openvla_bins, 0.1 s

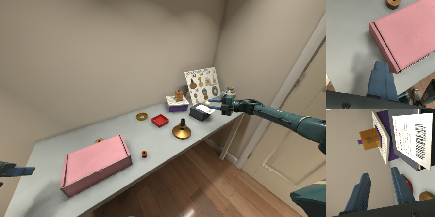R 300 -30 691, -72 -12 69, 18 92 36, 34. L -392 180 312, 7 48 87, 99 7 -12, 0. Base. Head -14 31. Camera 479, 0 -86 -52

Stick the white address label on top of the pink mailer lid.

128 128 128 128 128 128 79 128 128 128 128 128 128 0 130 127 122 128 128
